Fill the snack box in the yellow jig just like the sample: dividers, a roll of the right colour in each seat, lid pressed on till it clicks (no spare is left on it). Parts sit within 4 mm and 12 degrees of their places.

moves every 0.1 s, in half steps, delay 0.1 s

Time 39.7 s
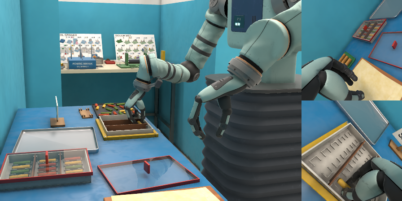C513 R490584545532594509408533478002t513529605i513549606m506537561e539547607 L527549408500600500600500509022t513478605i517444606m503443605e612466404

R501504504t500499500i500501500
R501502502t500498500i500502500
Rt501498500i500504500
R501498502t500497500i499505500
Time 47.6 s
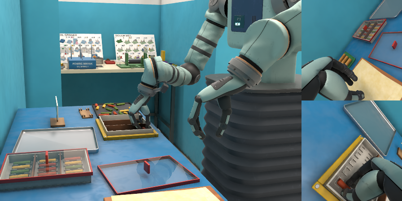C513 R494585530531595509408533480003t512527605i513548606m506536561e538548596 L527549408500600500600500509022t513478605i517444606m503443605e612466404

Rt500498500i499504500
R501498502t500497500i499505500
R499494502t500496500i499506500
R498490501
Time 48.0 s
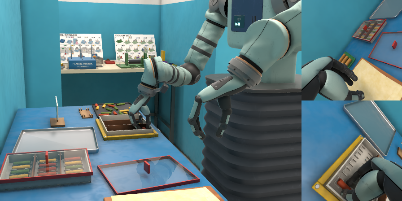C513 R494585530531594509408533480005t512526604i513550605m506536561e538548596 L527549408500600500600500509022t513478605i517444605m503443605e612466404

R496484501t500497500
R496476501i500500501
R494460509t500501500i500501500
R488450524499502502500t500502500m500500501
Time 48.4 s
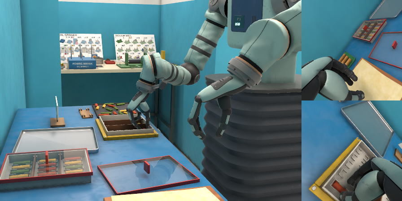C513 R493581530531594509408533480010t512522604i513554606m506536561e537548595 L527549408500600500600500509022t513478605i517444606m503443605e612466404

R471460563499504504500
R452478601500504506500e491488574
R443490619499506510500
R442494623498508514500
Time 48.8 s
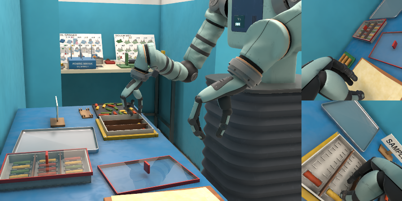C513 R484574546528596507406529483009t512524604i513554605m506536562e537546603 L527549408500600500600500509022t513478605i517444606m503443605e612466404

R445496622498508516500
R443498619498508516500
R443498621498508516500
R443496621498510516500
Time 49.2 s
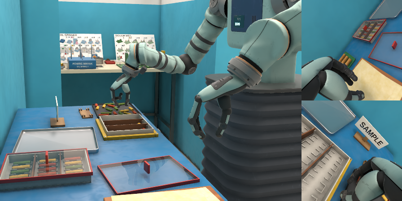C513 R471574573517598504402518488009t512524604i513555605m506536562e538541623 L527549409500600500600500509022t513478605i517444606m503443605e612466404

R443498621498510516500
R443500621498508516500
R443502621498508516500
R447508614498508514500
